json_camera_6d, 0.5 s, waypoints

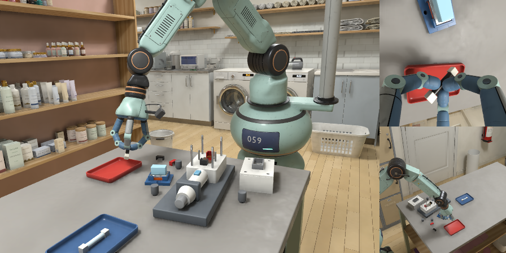R -178 67 828, -14 99 -1, -80 -12 -59, 6, tips 0 -13 132, 8 4 131, -10 7 133. Base. Camera 1145, -3 -97 -26
{"arm": {"position": [-0.178, 0.067, 0.828], "rotation": [0.587, 0.073, -0.806, -0.797, -0.118, -0.592], "gripper": 0.006, "thumb": [0.000, -0.013, 0.132], "index": [0.008, 0.004, 0.131], "middle": [-0.010, 0.007, 0.133]}, "base": [0.000, 0.000, 0.000]}

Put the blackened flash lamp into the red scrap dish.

{"arm": {"position": [-0.224, 0.092, 0.849], "rotation": [0.052, -0.200, -0.978, -0.971, -0.240, -0.002], "gripper": 0.000, "thumb": [0.000, -0.011, 0.131], "index": [0.007, 0.004, 0.131], "middle": [-0.008, 0.003, 0.130]}, "base": [0.000, 0.000, 0.000]}
